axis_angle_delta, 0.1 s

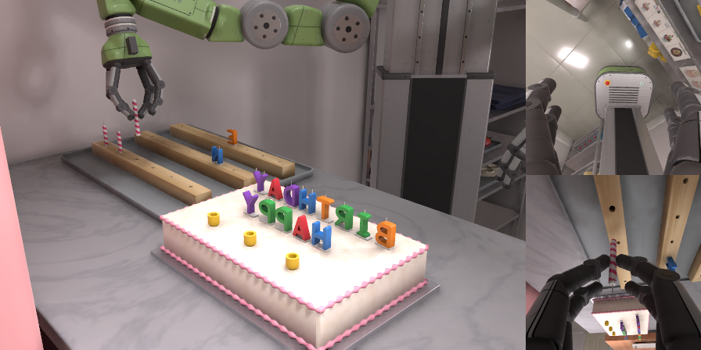R 273 -672 147, 28 19 -94, -57 82 -1, 4, tips 18 -10 147, 18 10 147, -18 22 147, -18 -22 147. L 377 87 50, 0 0 -100, 0 -100 0, 126, tips 18 74 147, 18 -74 147, -18 -74 147, -18 74 147. Base. Camera 1308 -377 414, -93 -5 -36, -4 100 -1

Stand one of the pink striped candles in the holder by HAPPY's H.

right position: 4.7 2.7 1.1; rotation: 0.06 -0.04 -1.00 7.5; gripper: 0.0; thumb: 0.0 0.5 -0.2; index: 0.0 -0.7 -0.3; middle: 0.0 0.0 0.0; ring: 0.0 0.0 0.0
left position: 0.0 0.0 0.0; rotation: -0.93 -0.33 -0.15 0.1
base: 0.0 0.0 0.0
